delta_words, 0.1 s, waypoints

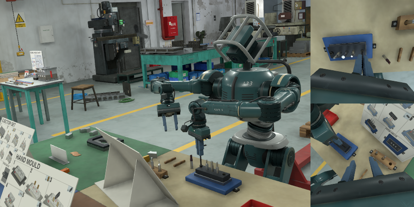R 34 494 1564, 4 79 -62, -100 1 -5, 40. L 151 573 1426, 0 100 0, -43 0 90, 5. Base. Camera 703, -2 23 97, 100 9 0

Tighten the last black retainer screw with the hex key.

R right 0 tipaway 0 L away 1 cw 50 close 5 B500500500
